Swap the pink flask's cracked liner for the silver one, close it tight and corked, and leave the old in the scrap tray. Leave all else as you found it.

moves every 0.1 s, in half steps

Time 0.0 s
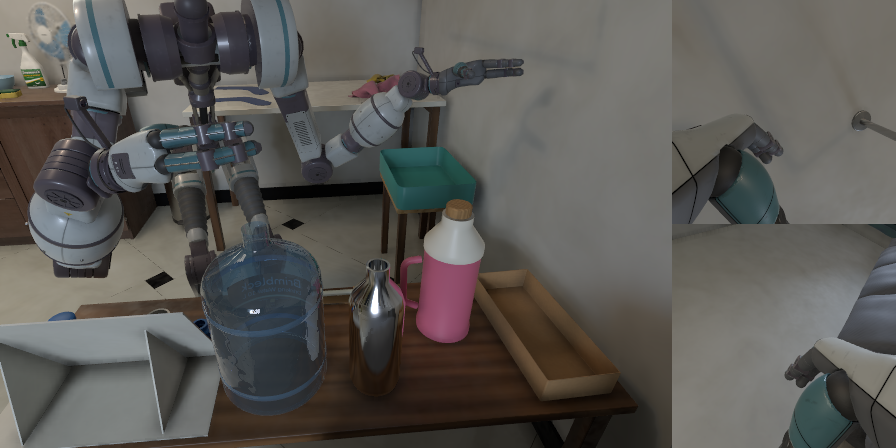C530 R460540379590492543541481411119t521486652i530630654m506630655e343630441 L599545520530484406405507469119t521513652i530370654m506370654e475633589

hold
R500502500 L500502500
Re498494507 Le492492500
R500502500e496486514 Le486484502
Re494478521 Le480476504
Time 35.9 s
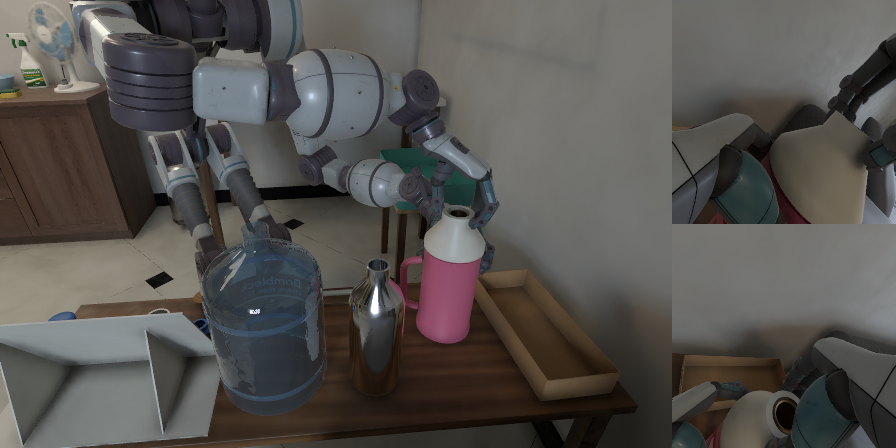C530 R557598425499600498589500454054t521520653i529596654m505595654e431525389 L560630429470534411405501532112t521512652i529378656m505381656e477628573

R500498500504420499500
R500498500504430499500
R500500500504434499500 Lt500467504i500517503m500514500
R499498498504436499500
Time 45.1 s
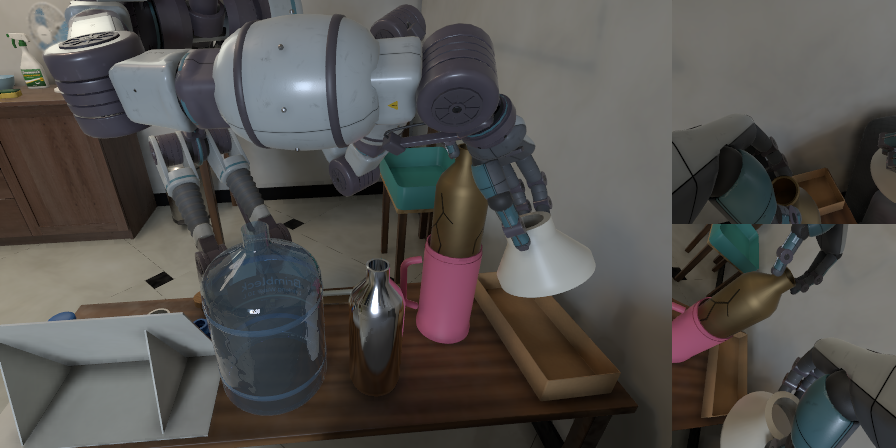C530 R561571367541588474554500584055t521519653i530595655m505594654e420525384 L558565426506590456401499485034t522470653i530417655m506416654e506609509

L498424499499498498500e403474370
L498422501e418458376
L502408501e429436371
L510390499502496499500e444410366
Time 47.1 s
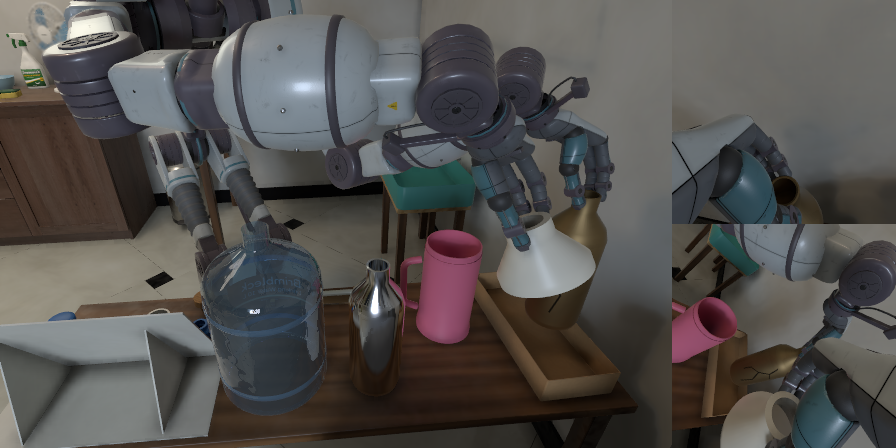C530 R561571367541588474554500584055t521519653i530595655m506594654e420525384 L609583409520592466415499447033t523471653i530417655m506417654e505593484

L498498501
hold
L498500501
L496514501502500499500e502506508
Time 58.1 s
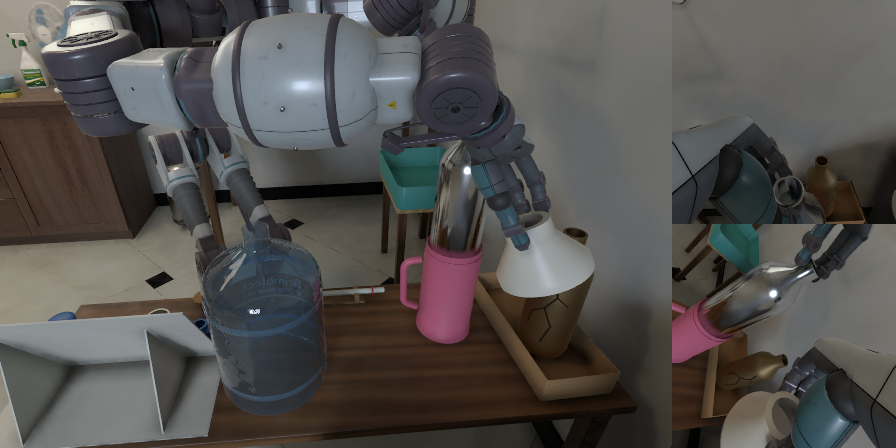C530 R561571367541588474554500584055t521519653i530595655m506594654e420524383 L559554426515591462408500462033t521473654i530417655m506422654e572508539

L498588501e499538498
L500600500e500544500
L501602502e501542502
L499600502e498544499
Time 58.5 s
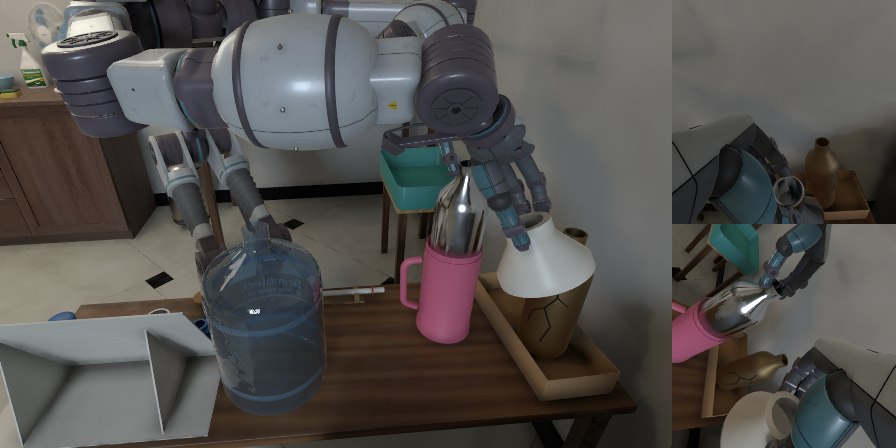C530 R561571367541588474554500584055t521519653i530595655m506594654e420524383 L559572426515591462408500462033t521473654i530417655m506422654e572516539

L499600502e498544499
L498592501e497540497
L498584501e497536497
L498564501e494532495
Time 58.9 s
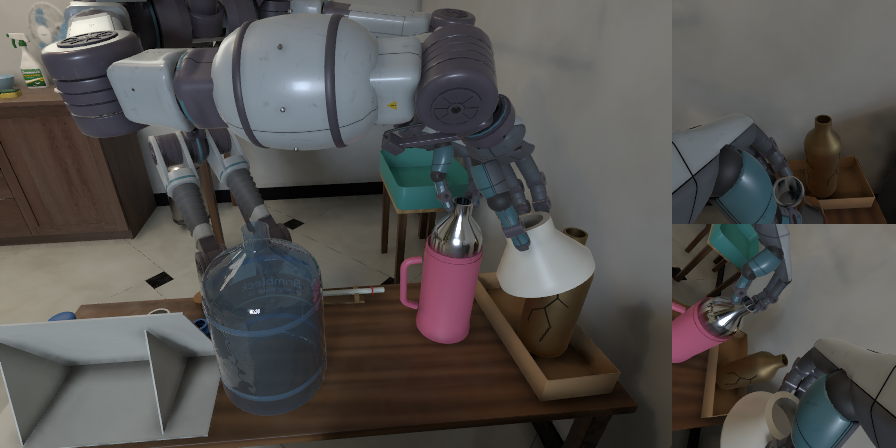C530 R561571367541588474554500584055t521519653i530595655m506594654e420524383 L559594426515591462408500462033t521473654i530417655m506422654e571525538

L499546502e498520499
L499528502
L498518501
L500512500
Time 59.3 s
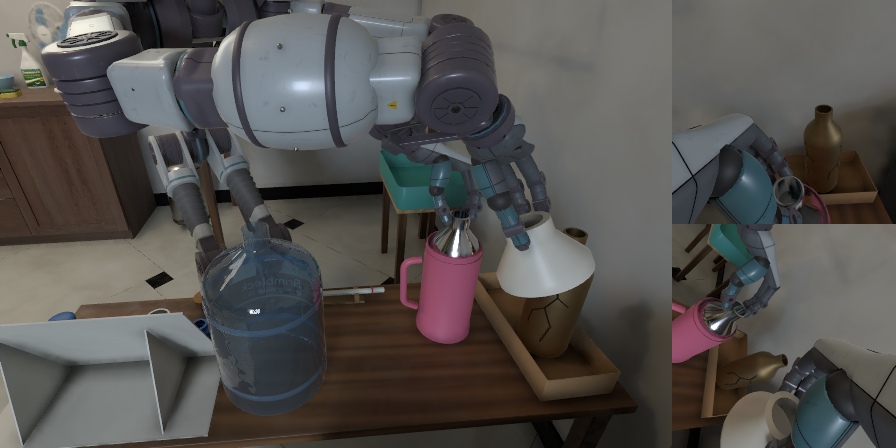C530 R561570367541587474554500584055t521519653i530595655m506594654e420524383 L559600426516591462408500462033t521473654i530417655m506422654e571528538

L500510500
L501510502
L500510500
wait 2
Lt501483496i499512497m500504499
Lt500492499i500505499m500502500
Lt500501500i501500500m500499500
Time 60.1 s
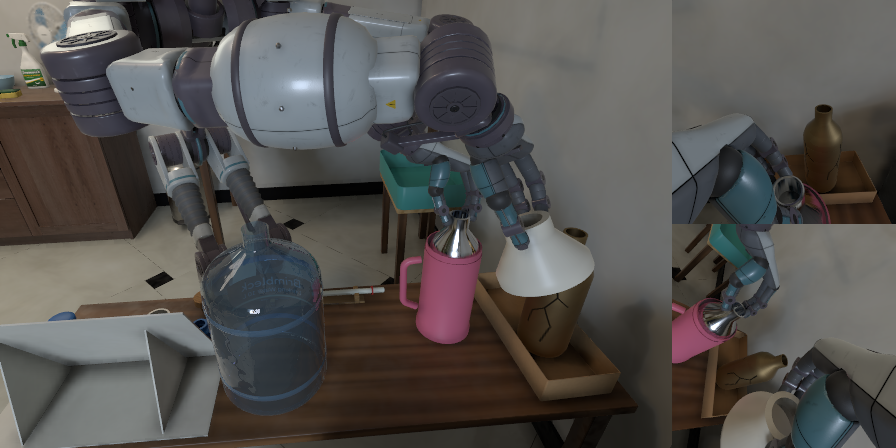C530 R561570367541587474554500584055t521519653i530595655m506594654e420524383 L559600426516591462408500462033t522473653i530417655m506422654e571529538

Li500499500
hold
L502502499t500501500i499499500m500498500
L500486500t500502500i500498500m500497500
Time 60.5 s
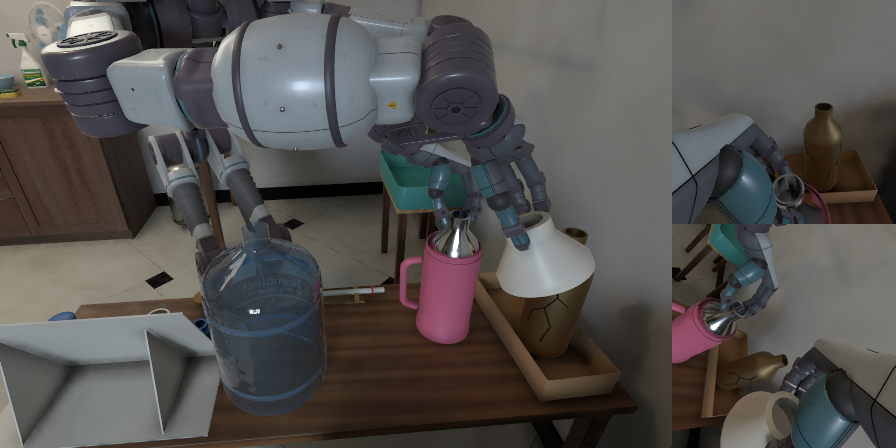C530 R561571367541588474554500584055t521519653i530595655m506594654e420524383 L559601426515591462408500462037t522475654i530416655m506421654e570529538

L501466502t500505500i500493500m500493500
L501438504496502499500t500507499i500491499m500487500e505472515
L505424511491508498500t500510499i500490499m500486500e509462537
L518452532476520495500t500509500i500490500m500487501e510480599
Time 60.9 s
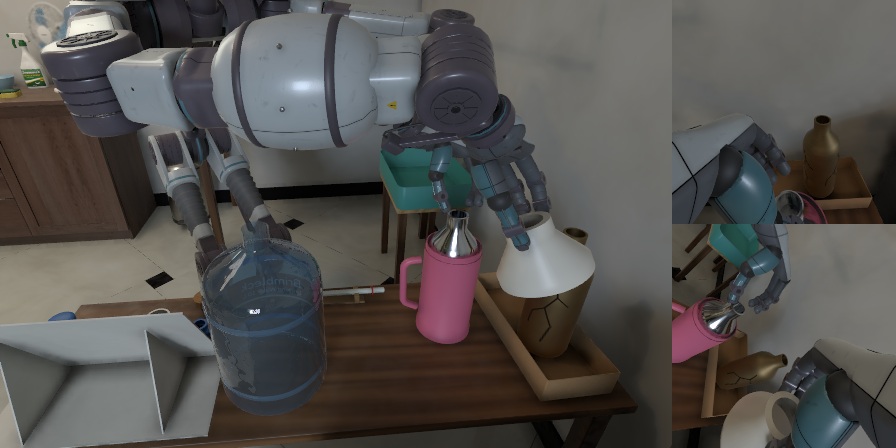C530 R561570367541587474554499584055t521519653i530595655m506594654e420524383 L559590427515590459407499464055t522483653i530406654m506408654e572524541

R501500502 L530498558462532492500t500508500i500490500m500488500e506502661
R505492511502504506500 L536542579454538493500t500508500i500490500m500489500e492520698
R509486522506510513500 L533564584450538494500t500509500i500490500m500489500e477520699
R513472544510516520500 L528576581453536497500t500510500i500489500m500489500
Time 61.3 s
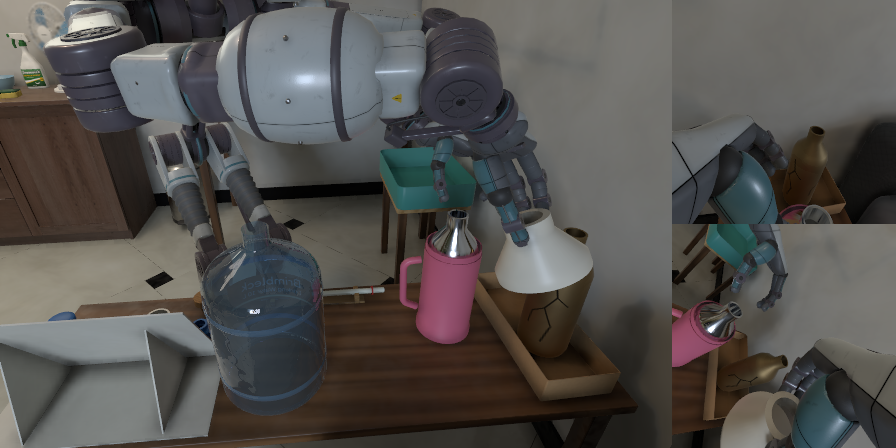C530 R562569369537590475557500582055t521519653i530595655m506594654e422522384 L565594439508574433401498487080t522494653i530393655m506393655e570526576

R513462567514522525500 L522576575456534498500t500511500i500489500m500489500
R515460594516524527500 L516566562465528500500t500511500i500489500m500489500
R510466605518524526500e532452516 L510552547475522501500t500511499i499490500m500489500
R506480598516518520500e522464512 L505532526484514503500t500510498i499491500m500490500e481516541
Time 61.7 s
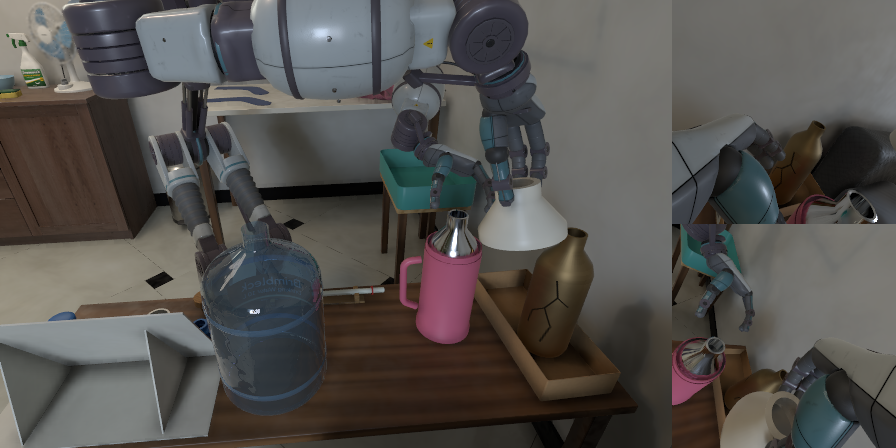C530 R563563387516597480569503572055t521519653i530595655m506594654e429513387 L568606451493556417400499508109t522508653i530378655m506379655e564529598

R499490575514514513500e510478507 L501522512490508503500t500510497i500491498m500490499e484530530
R497496561513510509500e505490503 L500516508494506502500t500511495i500490496m500490497e482532530
R497498559511510509500 L503512510494504500500t500511494i500489495m500489495e483530526
R495502562510508507500 L502510508494504500500t501511493i500489494m500489494e484528523
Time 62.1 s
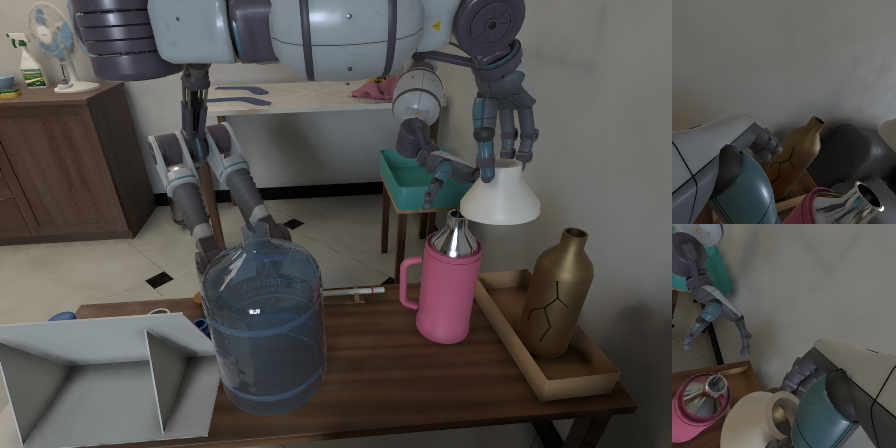C530 R563561399507599487574503567055t521519653i530595655m506594654e431509388 L568609453488552415401498513119t522519649i530368652m506367653e560534604

R495506560510508505500 L502510506494504500500t498508495i500492495m500491495e483530522
R494512556509506503500 L502512506494504502500t499504498e481532522
R493512554509506503500 L502510508494504502500t499500500e480532523
R492520550509506503500t503525495 L499512504494504500500t501499501i500499499e479536521
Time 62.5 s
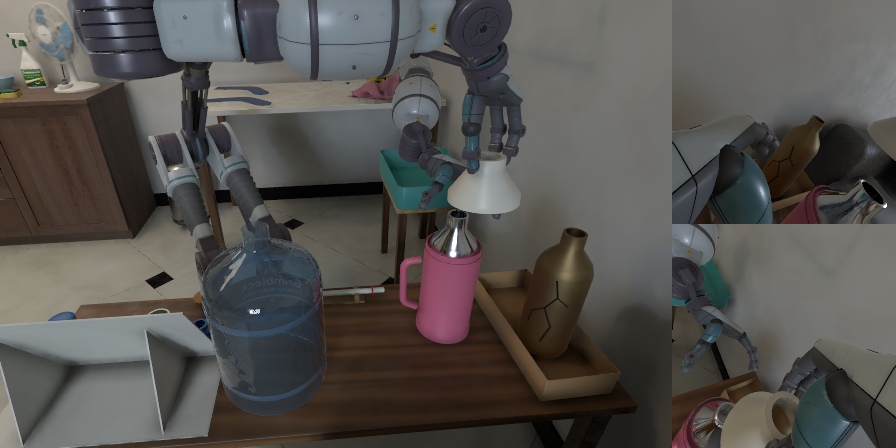C530 R561563413502600494578502563055t521519653i530595655m506594654e430509388 L569612454485548413401499516119t521528644i530358646m505357647e556540609

R492526544507506502500 L498512501494506500500e475544522
R493530542507504502500 L499512504494506500500e471546523
R492530538507504502500 L503514512494504500500e467546529
R496528528 L505518509490506501500e458560529
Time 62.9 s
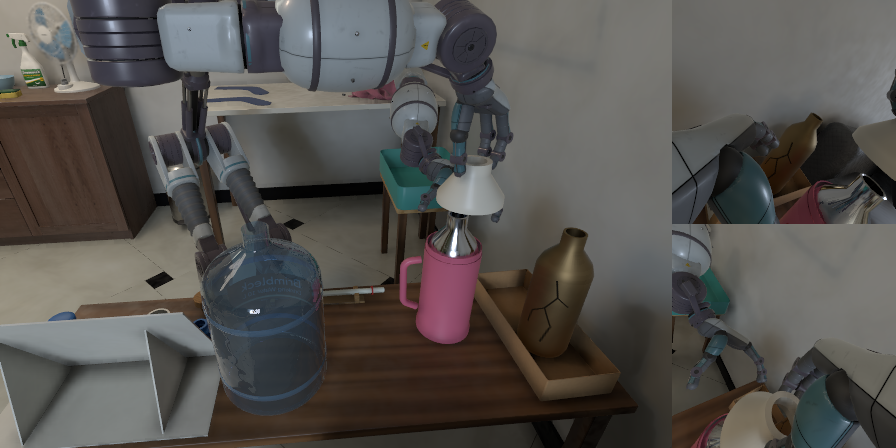C530 R560569422500600499580501560055t522519653i530595655m506594654e430511388 L569614455482544412402500520119t522527644i530357646m506356647e551549614

R496526516502502501500 L501526504487510504500e445584527
R498526509502502501500 L500532500485510505500e436598523
R501516502 L498530494488508501500e437596512
L495526483490506501500e447586497
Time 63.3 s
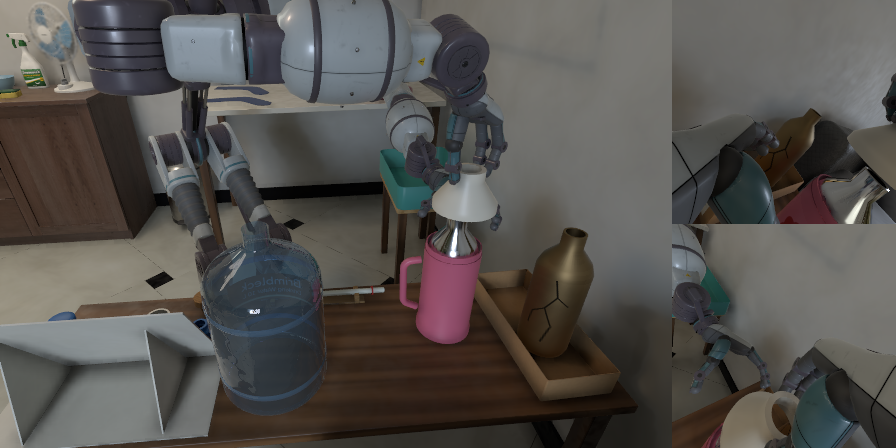C530 R559574425500600500581500559055t522519653i530595655m506594654e430514388 L568620456475536410404500527119t522527644i530357645m506356647e539566618

R500500500 L495516483e464560492
L497506490496502501500e484528494
hold
hold
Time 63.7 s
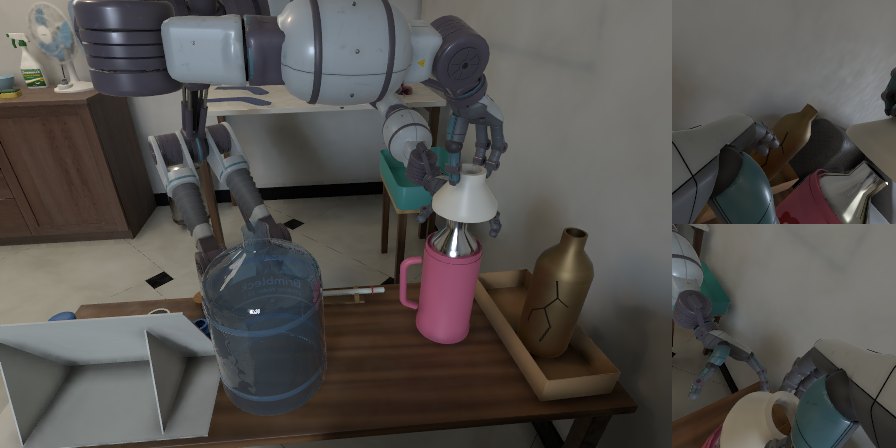C530 R559574425500600500581500559055t522519653i530595655m506594654e430514388 L568622453473533410404500529119t522527644i530357645m506356647e535574617

R498502501 L493504483t500499500m500502500e497516488
R496506499t502535492i499477495m501488496 L485512465t500495502i500504503m500505503e492534473
R493512498t502537491i499476494m501487496 L478520440t500495503i500505504m500505504e488556451
R493514498502502499500t502538491i499475494 L474526424i500505503m500504503e480570439
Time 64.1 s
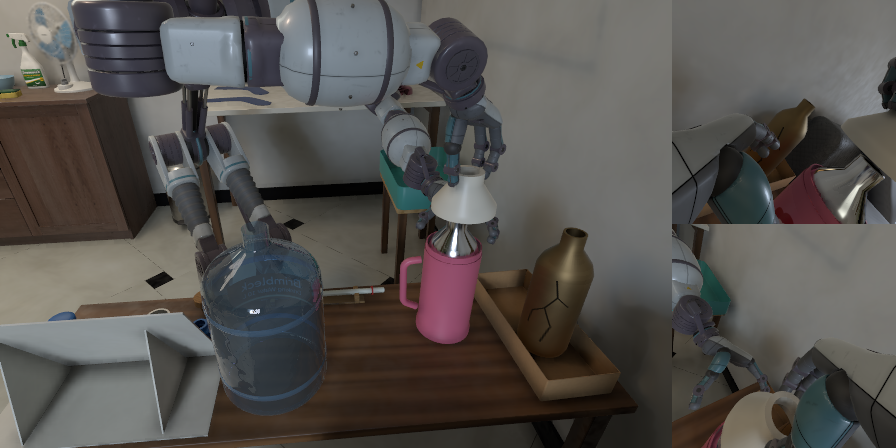C530 R558575425500600500581500559055t521519653i530594655m506594654e429514387 L565624447473533410404500529119t522524646i530360648m506360649e533580612

R494518500t503538491 L473526422e475572436
R494516500 L476522434e479558444
R494516500 L484518453t500499500i500502501m500501500e489536457
R496516501 L488512466t500498501i500501501m500502501e497522468
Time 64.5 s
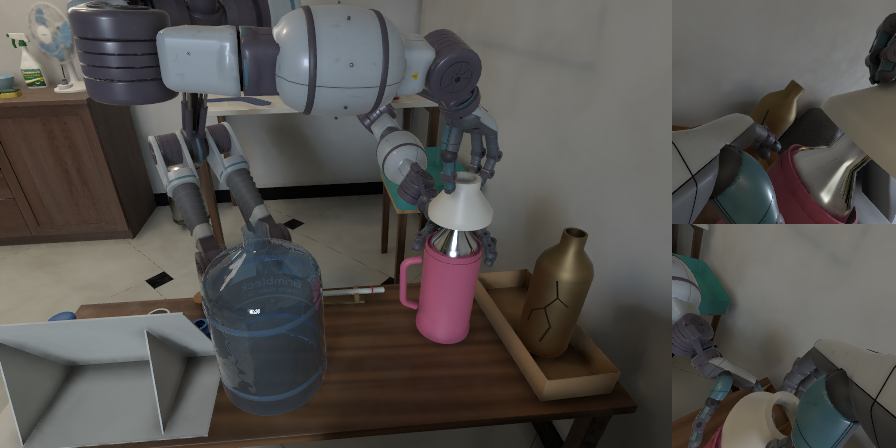C530 R557579425500600501582500558055t521519653i530594654m506594654e428516387 L561629433472533410404500529119t522522648i530363649m506362650e530592600

R498518501 L493508477t500495503i500504503m500505503e498512480
R500518500 L495506485i500504503m500505503e500508485
R499518498 L498504492t500495503i500507504m500505503e500504492
R500520500 Lt500495502i500507502m500505501e499502498
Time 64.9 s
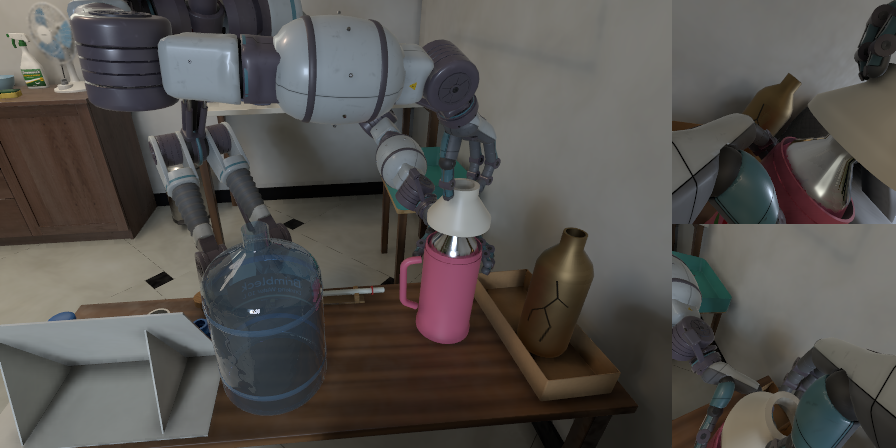C530 R557582425500600501582500558055t521519653i530594654m506594654e428518387 L560630429473533410404500529119t521518650i530367652m506367653e529594596

R500518500 Lt500494502i500506502m500505501
R500518500 Lt500495502i500502501m500505500
R500516500 Li500504501m500505500
R500516500 Lt500502499i500501500m500505500
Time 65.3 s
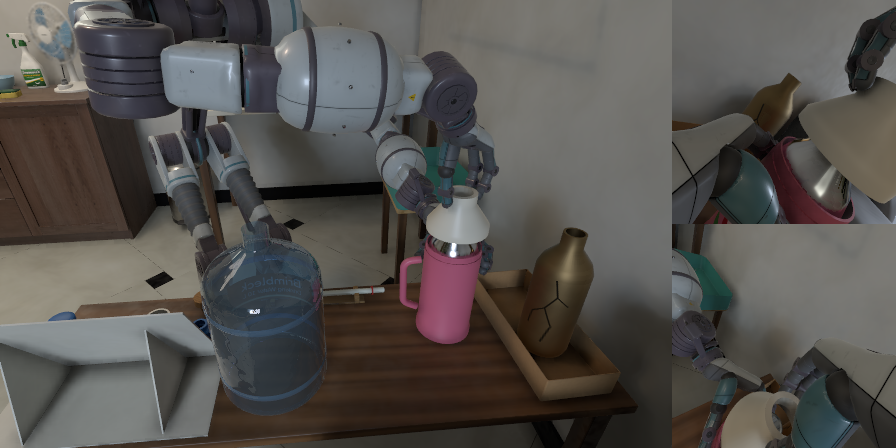C530 R557586424500600501582500558055t521519653i530594654m506594654e428521387 L560630429473533410404500529119t521513652i530372654m506374654e529594597

R500514500 Lm500505500
R498514501 Lm500501500
R499512502 Lt500488503i500510502m500504500
R500510500 Lt500473506i500519504m500509501
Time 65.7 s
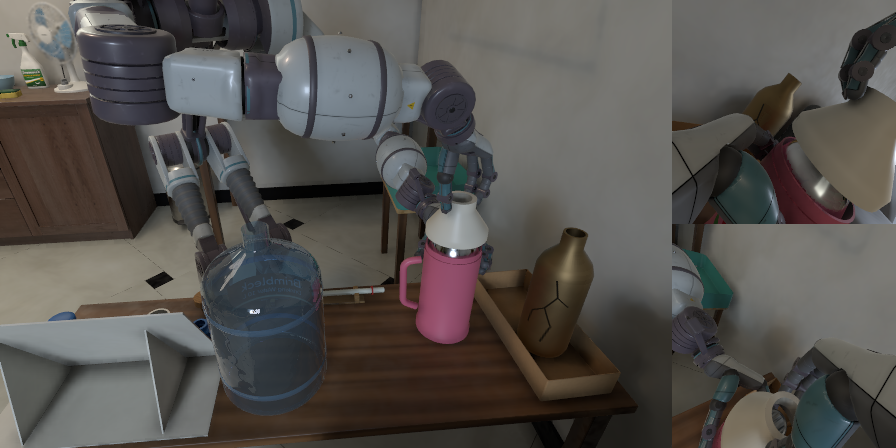C530 R557589425500600501582500558055t521519653i530594654m506594654e428523387 L560630429473533410404500529115t522512652i530376655m506377654e529594596

R500508500 Lt501462505i500525504m500513501
R500506500 Lm500513500
R500504500 Lt500462504i499528502m500516500
R500504500
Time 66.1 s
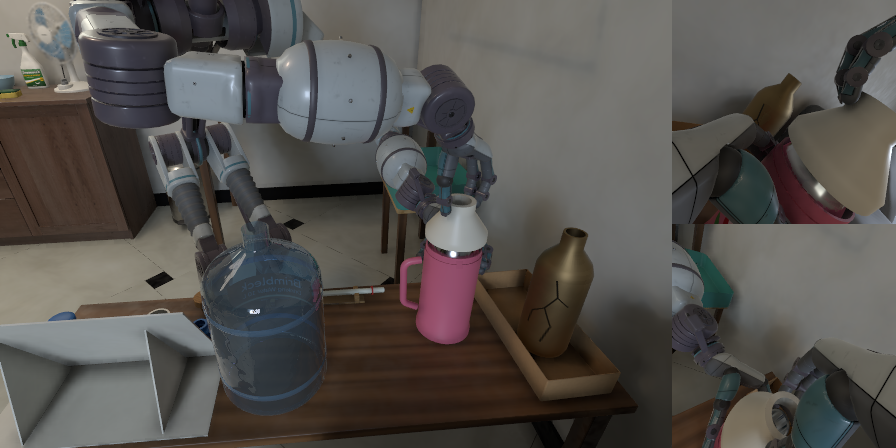C530 R557591425500600501582500558055t521519653i530594654m506594654e428524387 L560630429473533410404500529111t522509653i530377655m506378655e529594597

hold
hold
hold
R500502500
R500506500501500502500
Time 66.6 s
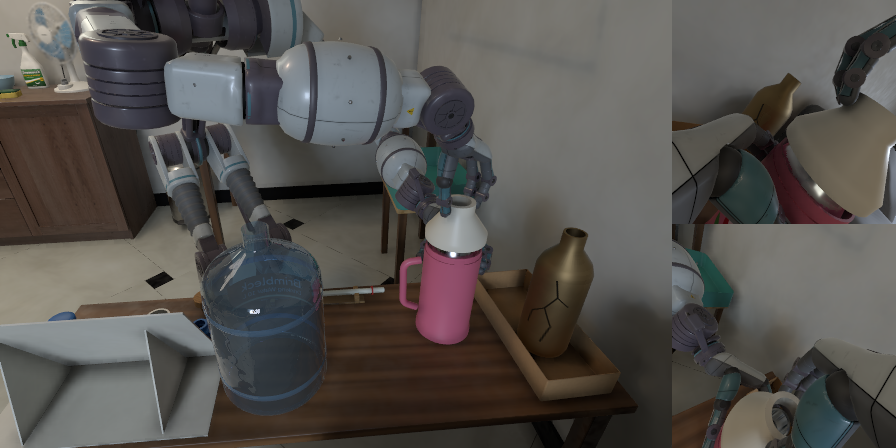C530 R557591425500600501582500558055t521519653i530594654m506594654e428524387 L559630429473533410404500529111t522509653i529378655m505378655e529594596

R499510498
R500512500
R500512500
R502512499
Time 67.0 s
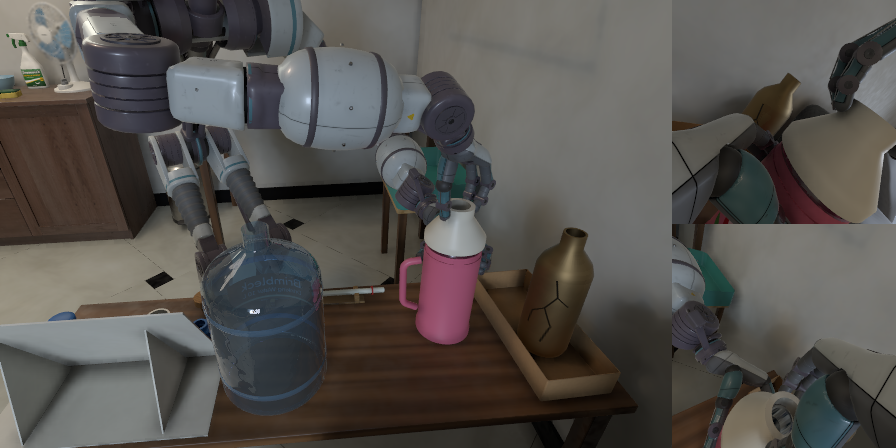C530 R557594425499600501582500558055t521519653i530594654m506594654e428525388 L559630429473533410404500529111t522509653i529378655m505378655e529594596

R501512498
R502512499e502502501
R500512500e502502501
R500512500e502504501
